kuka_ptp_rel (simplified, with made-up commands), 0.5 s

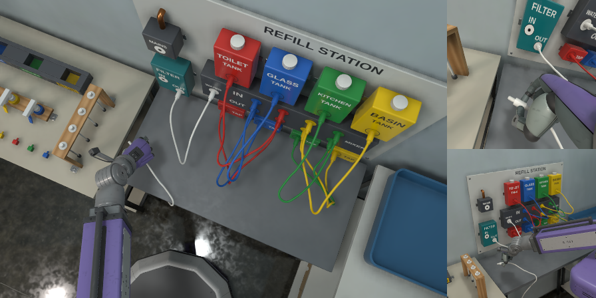R joints -21 70 9 -27 -37 75, 607 182 848, 13 32 -94, 86 -51 -6, 0, tips 19 36 104, 19 59 103, 7 33 70, -8 28 64, -17 31 56. Torso joints 709. Base. Camera 377 -174 2017, 25 6 -97, 23 -97 -1

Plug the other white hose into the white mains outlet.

PTP_REL {A1 -2.60, A2 4.32, A3 -1.0, A4 -6.68, A5 -7.05, A6 9.63}
GRIP(0.6)
